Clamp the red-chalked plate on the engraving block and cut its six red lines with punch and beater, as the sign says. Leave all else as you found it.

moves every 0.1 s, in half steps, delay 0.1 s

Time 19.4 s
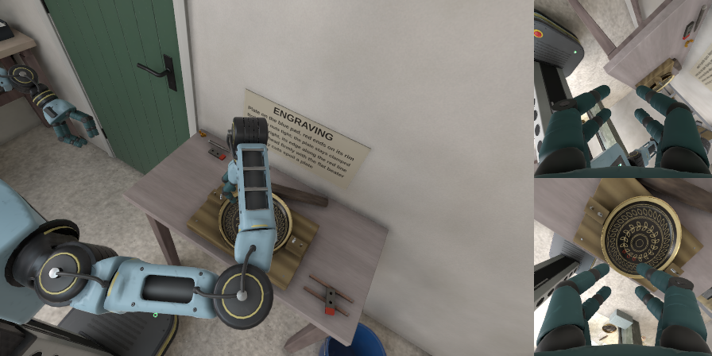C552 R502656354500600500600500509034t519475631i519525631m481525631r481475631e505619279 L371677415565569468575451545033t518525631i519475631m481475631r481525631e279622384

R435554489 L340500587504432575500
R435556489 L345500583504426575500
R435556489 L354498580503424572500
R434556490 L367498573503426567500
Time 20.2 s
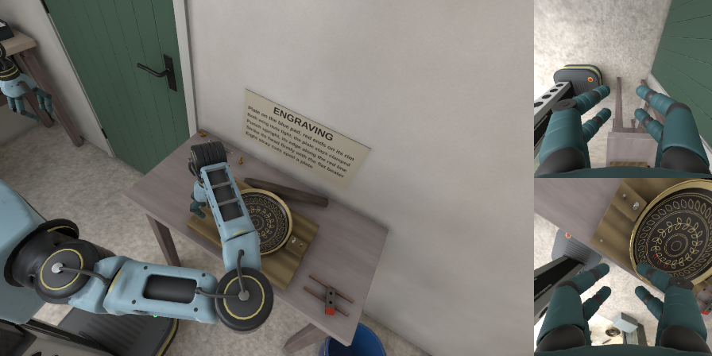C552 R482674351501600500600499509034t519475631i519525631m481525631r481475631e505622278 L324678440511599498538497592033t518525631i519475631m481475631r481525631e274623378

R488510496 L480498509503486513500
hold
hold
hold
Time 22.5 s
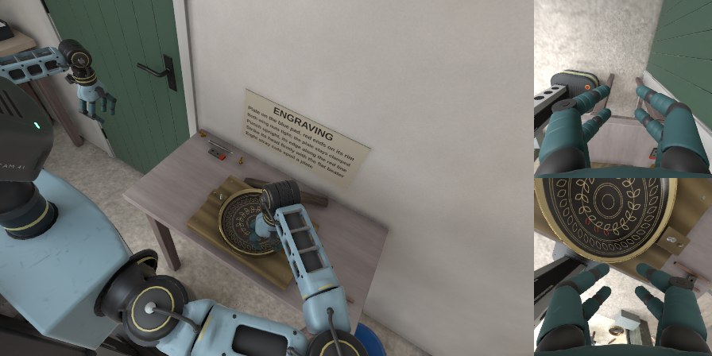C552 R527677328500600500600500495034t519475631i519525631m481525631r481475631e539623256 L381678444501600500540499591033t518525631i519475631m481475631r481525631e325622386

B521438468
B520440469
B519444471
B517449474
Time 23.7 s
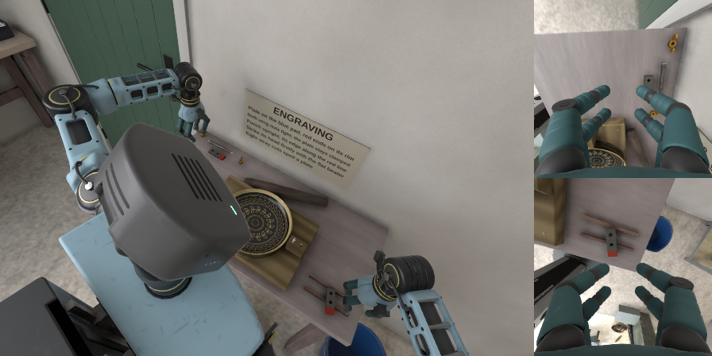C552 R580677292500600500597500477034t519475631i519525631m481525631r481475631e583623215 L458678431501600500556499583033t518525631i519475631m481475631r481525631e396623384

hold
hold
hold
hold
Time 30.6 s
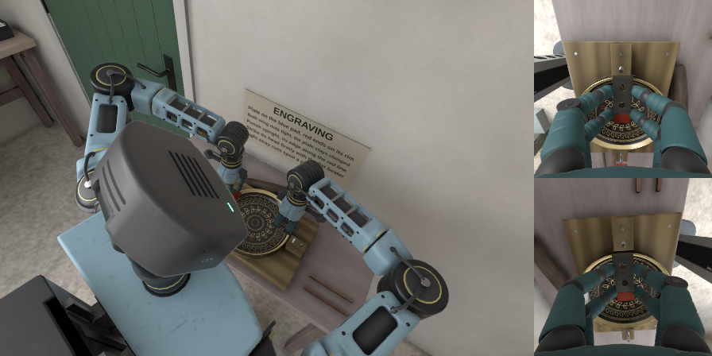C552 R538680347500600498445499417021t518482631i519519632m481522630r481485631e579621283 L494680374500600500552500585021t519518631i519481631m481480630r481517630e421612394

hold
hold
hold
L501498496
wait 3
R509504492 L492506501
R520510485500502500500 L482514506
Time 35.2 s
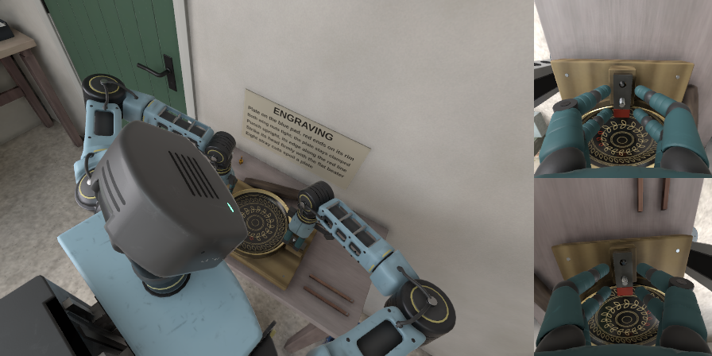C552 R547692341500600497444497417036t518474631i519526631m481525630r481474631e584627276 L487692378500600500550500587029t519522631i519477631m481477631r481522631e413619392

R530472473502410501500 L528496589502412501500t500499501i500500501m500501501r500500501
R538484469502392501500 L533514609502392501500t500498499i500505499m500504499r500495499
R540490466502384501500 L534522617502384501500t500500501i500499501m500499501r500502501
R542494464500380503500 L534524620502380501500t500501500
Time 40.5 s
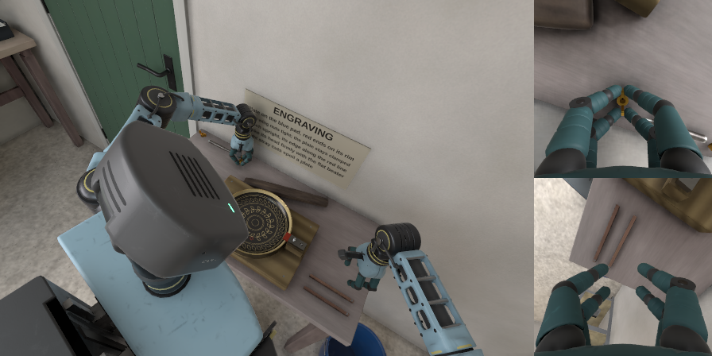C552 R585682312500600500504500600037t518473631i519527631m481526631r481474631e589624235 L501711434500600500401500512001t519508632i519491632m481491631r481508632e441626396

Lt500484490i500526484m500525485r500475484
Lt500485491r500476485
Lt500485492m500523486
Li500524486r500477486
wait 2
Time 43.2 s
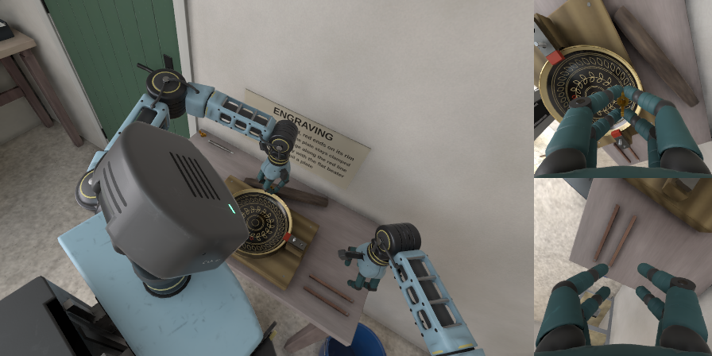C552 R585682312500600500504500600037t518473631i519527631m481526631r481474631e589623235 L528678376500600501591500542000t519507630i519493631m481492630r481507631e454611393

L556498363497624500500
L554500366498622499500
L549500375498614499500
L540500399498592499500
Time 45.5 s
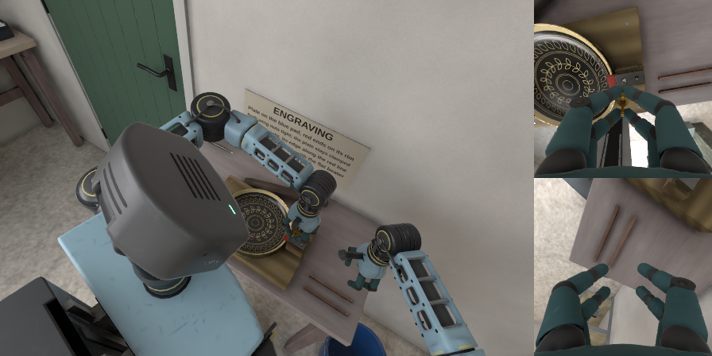C552 R585682312499600500504500600037t518473631i519527631m481526631r481474631e589624235 L545680340500600500574500433000t519507630i519493631m481493630r481507631e480615379

L508532509
L502524507
L499518504t500487494i500524485m500524486
L497516500e501502498
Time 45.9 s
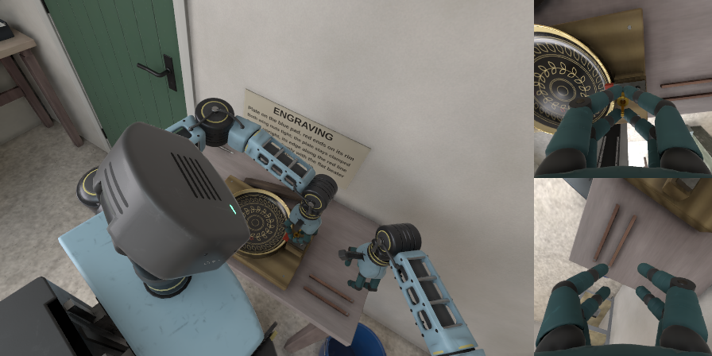C552 R585682312499600500504500600037t518473631i519527631m481527631r481474631e589623235 L547686341498600500576501435000t519507630i519493631m481493630r481507631e482618379

L498516499
L498514499
hold
hold
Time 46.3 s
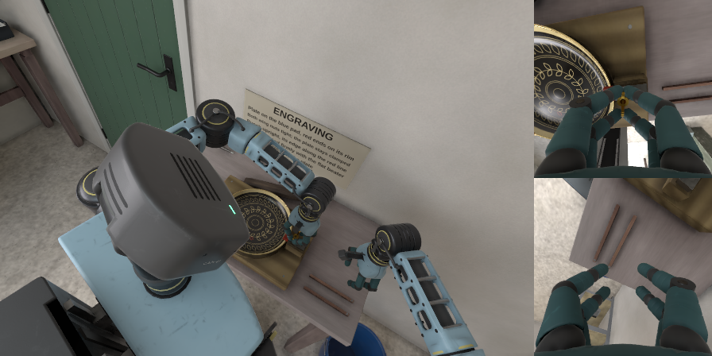C552 R585682312499600500504500600037t518473631i519527631m481526631r481474631e589624235 L547688341498600500576501435000t519507630i519493630m481493630r481507631e482618378

hold
hold
L497504500
L497508500t500490495i500518490m500518490r500482490
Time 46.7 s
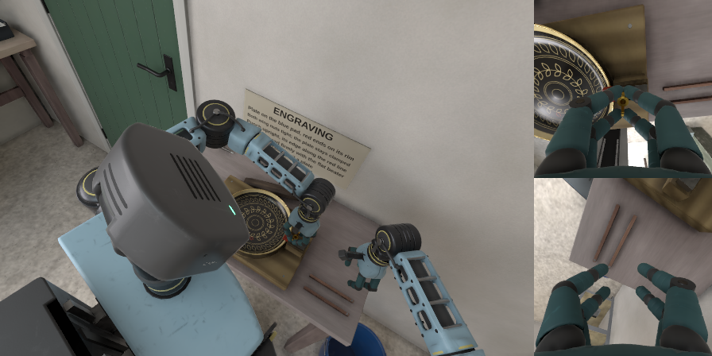C552 R585682312499600501504500600037t518473631i519527631m481526631r481474631e589624235 L547689341498600500576501435000t518507630i519493630m481493630r481507631e482618378

L497508500t500496499i500506497m500507497r500494497
Lt500501500i500499500m500499500r500501500
Lt500503500i500497500m500497500r500503500
Lt500505500i500496500m500495500r500504500
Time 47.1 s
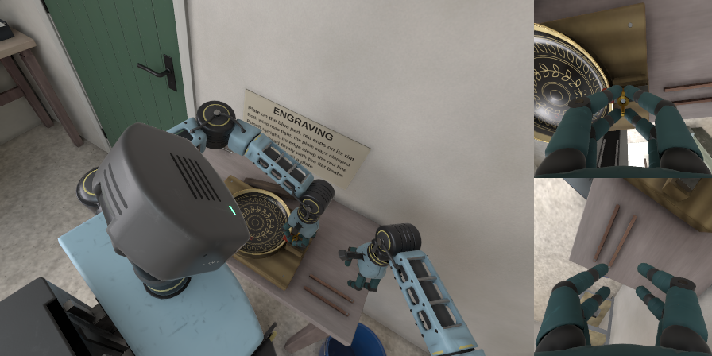C552 R585682312499600501504500600037t518473631i519527631m481527631r481474631e589624235 L547690341498600500576501435001t518509631i519491631m481491631r481509631e482619378

hold
Lt500502500i500497500
Lt500501500i500497500m500498500r500503500
Lt500501500
Lm500499500
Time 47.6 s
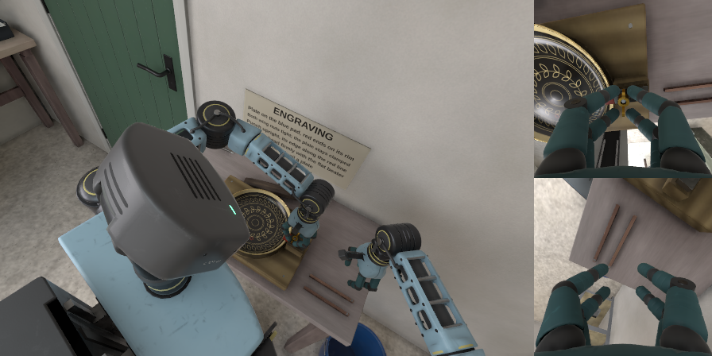C552 R585682312499600500504500600037t518473631i519527631m481526631r481474631e589624235 L547690341498600500576501436010t518513631i519487631m481487631r481513631e482619378

Lt500501500i500499500m500499500
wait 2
L497484500
L495468503500498500500t500507500i500493500m500493500r500507500
L482456519501492498500
L465456544503484497500
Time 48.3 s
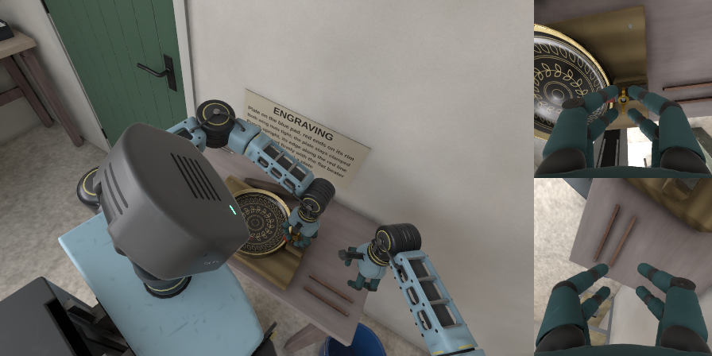C552 R585682312499600500504500600037t518473631i519527631m481527631r481474631e589624235 L547688342498600500577501436014t518515631i519485631m481485631r481515631e482618378

L439474579507470495500
L418494608509458492500
L403510627510450490500
L395518634510448490500
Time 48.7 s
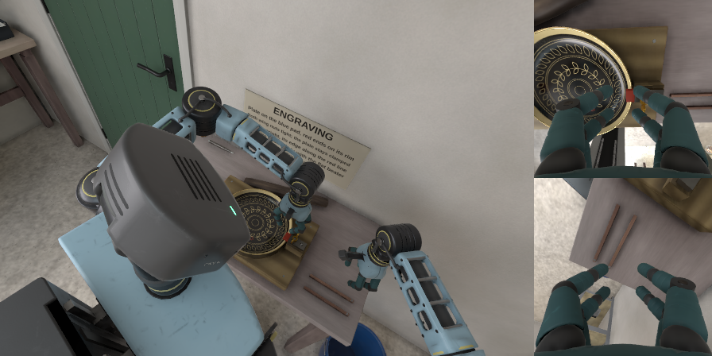C552 R585682312499600501504499600037t518473631i519527631m481527631r481474631e589624235 L539683352501600503585500447026t518521631i519479631m481479631r481521631e471614386

L392520637509446489500e361500548
L391520638509446489500
L393522640508444486500
L393522640508444486500
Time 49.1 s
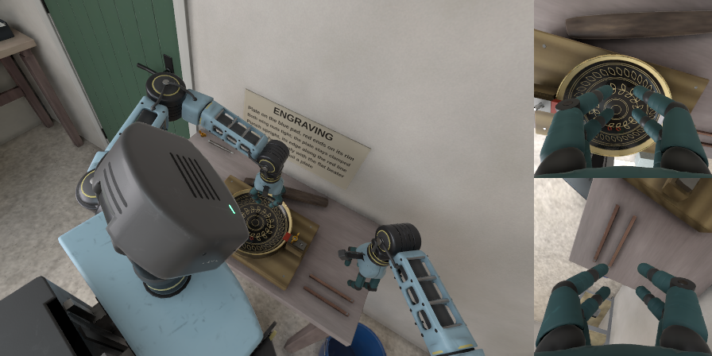C552 R585682312499600501504499600037t518473631i519527631m481527631r481474631e589624235 L522686375506599509597496475026t518521631i519479631m481479631r481521631e448614395

L393522640507446485500
L391522638507446485500
L391522638507446485500e374526478
L390522640507446482500e390524471
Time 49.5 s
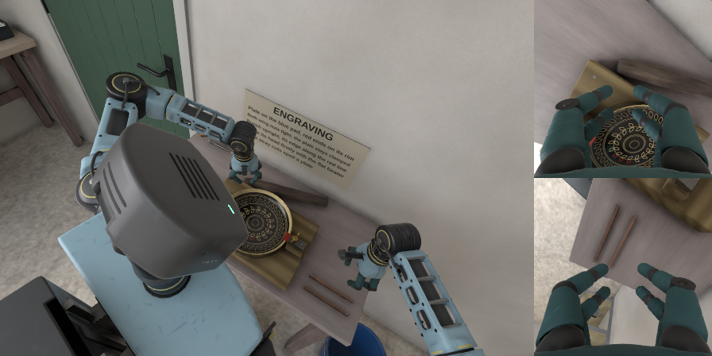C552 R585682312499600501504500600037t518473631i519527631m481526631r481474631e589624235 L504690398512598515599487506026t518521631i519479631m481479631r481521631e423619395

L391522641507446482500
L391522641505446481500
L391522641504446480500
L391522641504446480500
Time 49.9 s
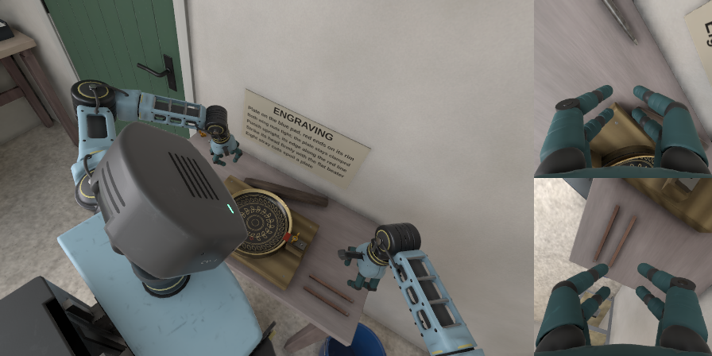C552 R585682312499600500504500600037t518473631i519527631m481526631r481474631e589624235 L487693421516596522591477535026t518521631i519479631m481479631r481521631e406623390

L391522641503446477500
L393520640503448477500
L397518631502452478500
R500500497 L407516618504456480500
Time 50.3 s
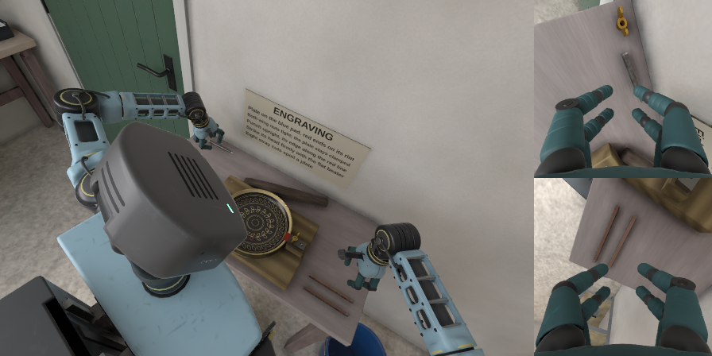C552 R585682312500600500504500600037t518473631i519527631m481527631r481474631e589624235 L469697444521594528573466560026t518521631i519479631m481479631r481521631e398626385

L428512593503466484500
L448508568503474490500
L469504539502484494500
L485502519503492497500
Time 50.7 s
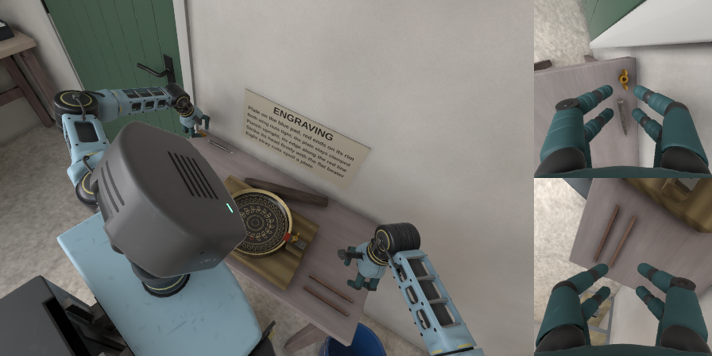C552 R584682312500600500504500600037t518473631i519527631m481526631r481474631e589624235 L456700461524591533555460573026t518521631i519479631m481479631r481521631e398627385

hold
hold
hold
hold
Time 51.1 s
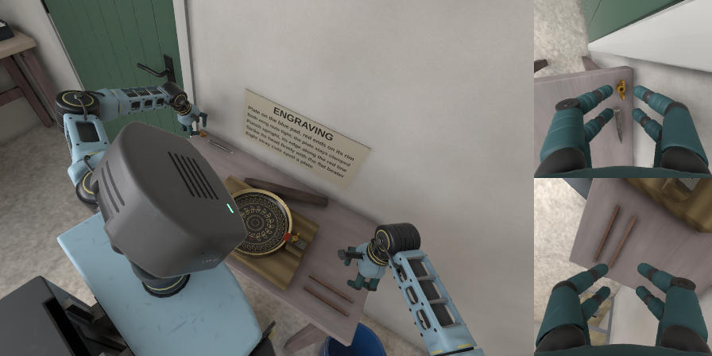C552 R585682312500600500504500600037t518473631i519527631m481526631r481474631e589624235 L454700464524591534551458575026t518521631i519479631m481479631r481521631e398627385

hold
L501496496
L502496494
hold
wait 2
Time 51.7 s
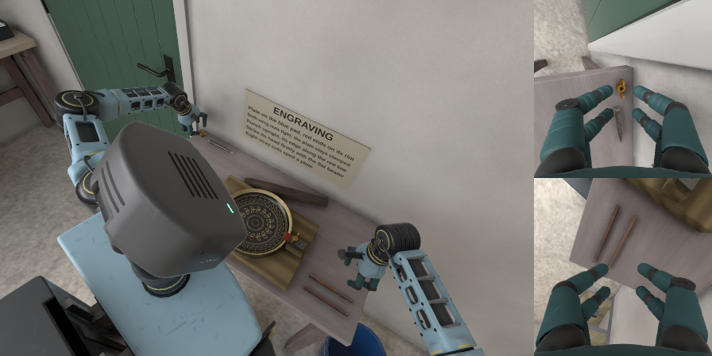C552 R585682312500600500504500600037t518473631i519527631m481526631r481474631e589624235 L455700463524591535551458575026t518521631i519479631m481479631r481521631e398627385

R487500507499498494500 L504510501t500496500i500504500m500504500r500495500
R469500519499498489500 L509522505500498500500
R439502541499500479500 L514536508t500496500i500504500m500504500r500495500e531498519
R411504562498500468500 L514542511499496502500t500496500i500504500m500504500r500496500
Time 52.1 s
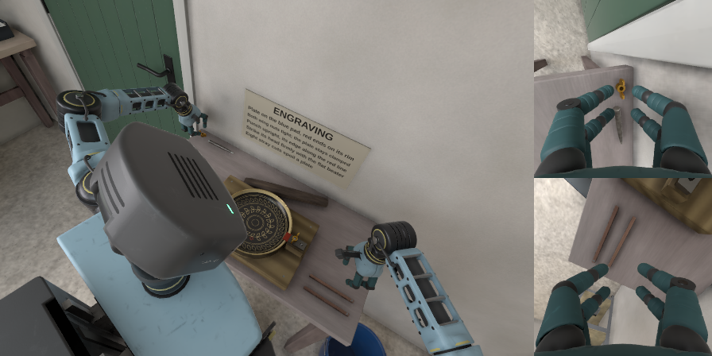C552 R583682313502600500504500600037t518473631i519527631m481526631r481474631e590623237 L455701464524591535551458575021t518518631i519481631m481481631r481518631e399627386

R385506579498500458500 L513540513t500496499i500506498m500506498r500493498
R369508589499500453500 L510534510500498500500t500498500i500502500m500502500r500499500
R366506590499500453500 L507528508t500495498i500509497m500508497r500491496
R377506583501500457500 L505524507t500497501i500502501m500502501r500497501
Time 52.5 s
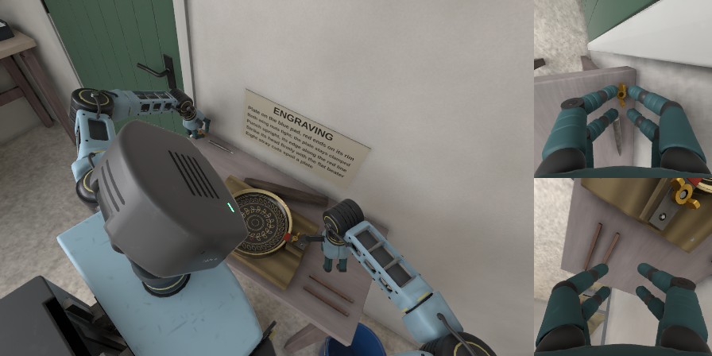C552 R567683325524597498504501600037t518473631i519527631m481526631r481474631e589622259 L458708466523591534550459576012t518514630i519486630m481486630r481513630e405627389

R403504563501500467500e431488642 Lt500497501i500502501m500502501
R432502543502500476500e440482600 L503506500t500498502i500501502m500501502r500499502e513504506
R462500521e463484555 Lt500496500i500503501m500503501r500497501e509498505
Lt500495500i500504500m500504500r500495500
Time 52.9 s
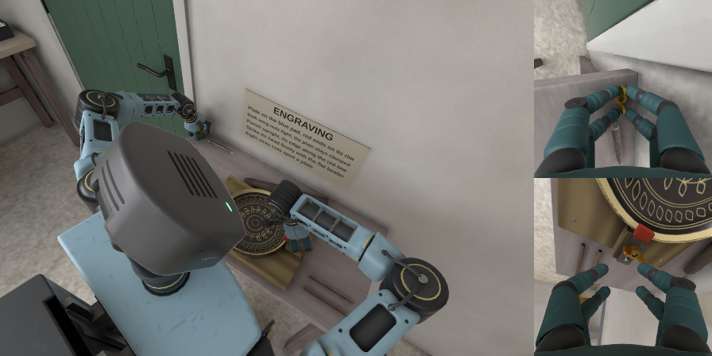C552 R549684337544590498505500600037t518473631i519527631m481526631r481474631e578620285 L458712467523591534550459576006t518511631i519489631m481489631r481510631e407629390

Lt500494500i500505500m500505500r500495500
Lt500497499i500505498m500505498r500495498
Lt500491495i500515492m500514493r500486492
Lt500486491i500524486m500522487r500478486
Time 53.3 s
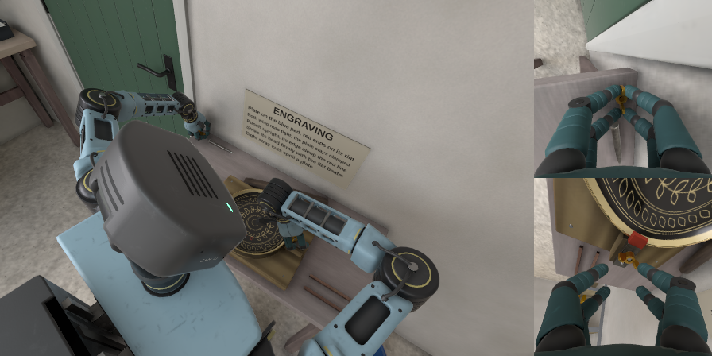C552 R547684338546589498504500600037t518473631i519527631m481526631r481474631e576619288 L458712467523591535550459576001t518508632i519490632m481491632r481507632e407628390

Lt500484491i500525485m500524486r500476485
R500500497 Lt500487493i500521488m500519489r500482489
Lt500490495i500517491m500515492r500486493
hold
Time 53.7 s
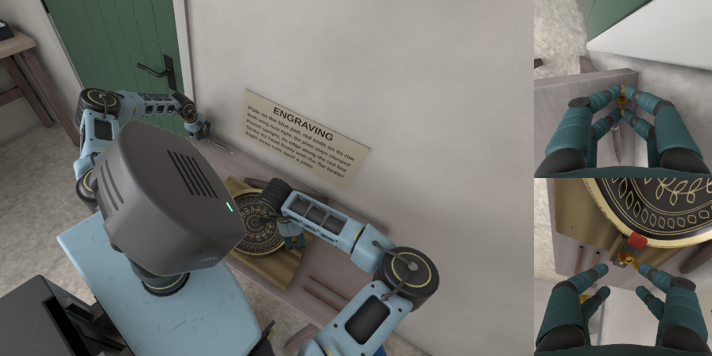C552 R547684339546589498504500600037t518473631i519527631m481527631r481474631e576619288 L458712467523591534550459576000t519506630i519492631m481493630r481505630e407628390

Li500518491
hold
L498490496
L495478491
L494462479500502500500
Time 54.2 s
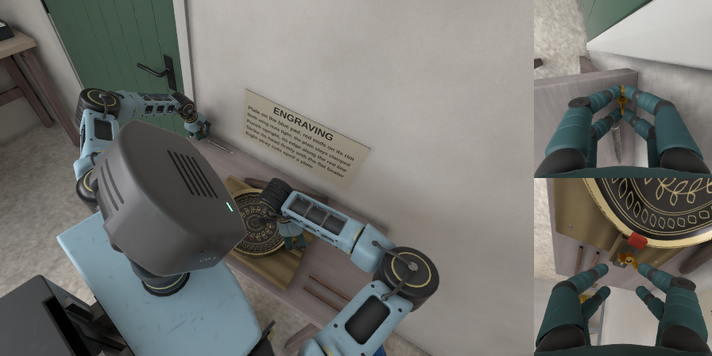C552 R547684339546589498504500600037t518473631i519527631m481526631r481474631e576619288 L458712467523591535550459576000t519507630i519492631m481493630r481505630e407628390

L492448465500504503500
L501442442498512506500
L517448411497524513500t500488494i500520489m500517491r500483491
L533454383496534517500t500487493i500522487m500520489r500481489
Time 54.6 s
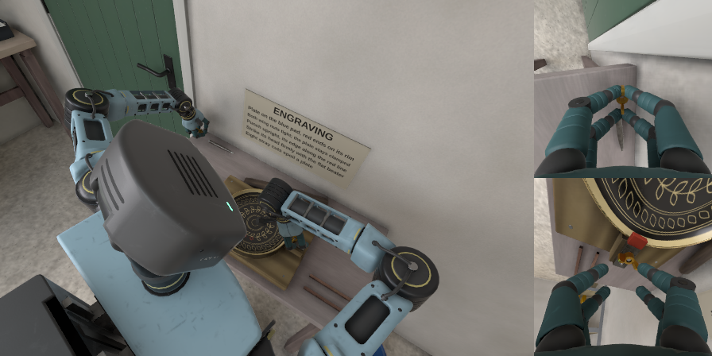C552 R547684339546589498504500600037t518473631i519527631m481526631r481474631e576619288 L457704463523591534552459575000t519507630i519492631m481493630r481505630e401627387

L545456361494544521500t500485492i500525485m500522487r500479487
L546456350492548522500
L549454347491550521500
L549456344491550521500m500519489r500481489
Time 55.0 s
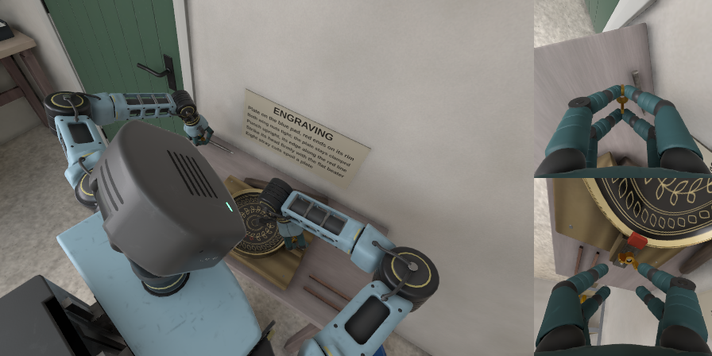C552 R547684339546589498504500600037t518473631i519527631m481527631r481474631e576619288 L464697442519594527571468562000t519506630i519492631m481495629r481504629e394626382

L550456342489552520500
L550456342488552518500m500520488
L548458341488552518500t499486493r500479487
L548458341486554517500
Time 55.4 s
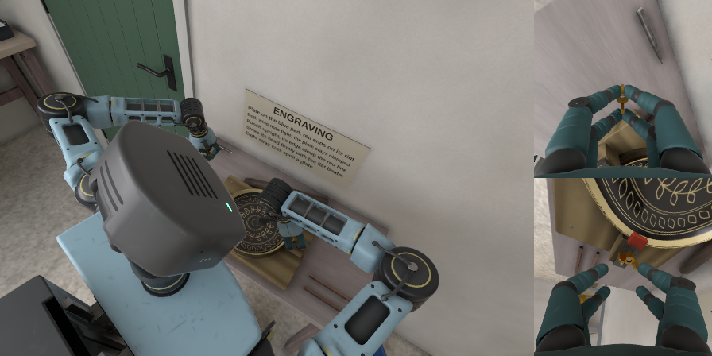C552 R547684339546589498504500600037t518473631i519527631m481526631r481474631e576619288 L472690417515597518589479540000t519506630i519492631m481495629r481504630e393626381

Re498500499 L550456342486554514500e549474532
L548458348486552514500
L542462359487548513500
L534468381487540510500
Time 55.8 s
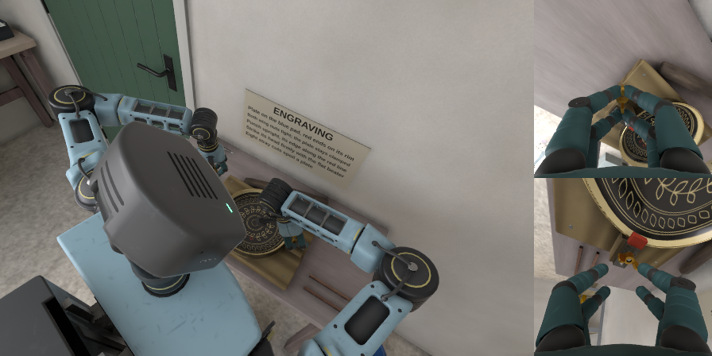C552 R547684339546589498504500600037t518473631i519527631m481526631r481474631e576619288 L481683391510599507599489513000t519506630i519492631m481495629r481504630e399623386

L526476410489530507500
L516484441492520504500
L508492468
hold
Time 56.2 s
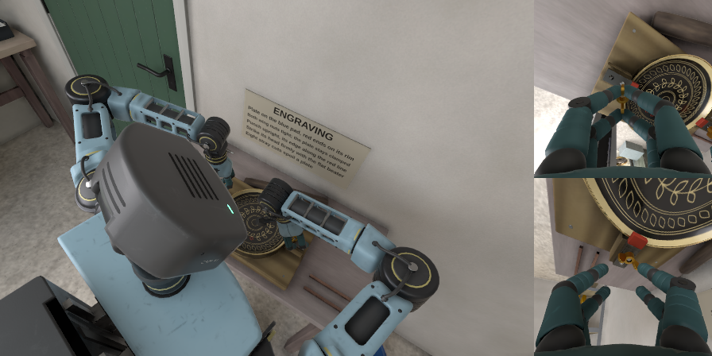C552 R547684339546589498504500600037t518473631i519527631m481526631r481474631e576619288 L486679375506600501600494495000t519506630i519492631m481494630r481504630e408618390

Lt499491496i501518490m500513493r500487493
Li501518490
Li501518490m500514493r500486492
Li501518490
